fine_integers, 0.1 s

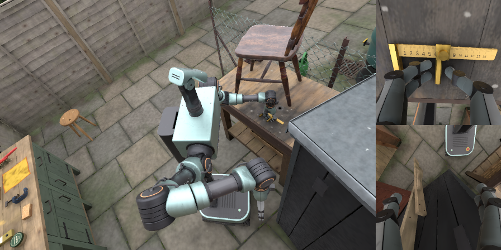R 314 -326 485, 0 0 -100, 0 100 0, 126, tips 0 -75 146, 12 74 147, -12 74 147. L 407 401 17, 0 0 -100, 70 -71 0, 23, tips 0 21 145, 12 -19 146, -12 -19 146. Camera 310 -586 1334, -31 56 -77, 95 15 -28
31447,-32640,48467,11,-31410,25,12610,0,-7488,14559,1152,7362,14675,-1151,7362,14675,40713,40098,1681,29016,11967,-35,2282,0,2053,14550,1152,-1945,14642,-1151,-1932,14641

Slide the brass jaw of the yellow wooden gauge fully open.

31430,-32646,48467,13,-31420,24,12610,0,-7487,14560,1151,7360,14675,-1152,7360,14675,40703,40058,1501,29024,11975,-35,1754,0,1553,14550,1151,-1445,14642,-1152,-1432,14641
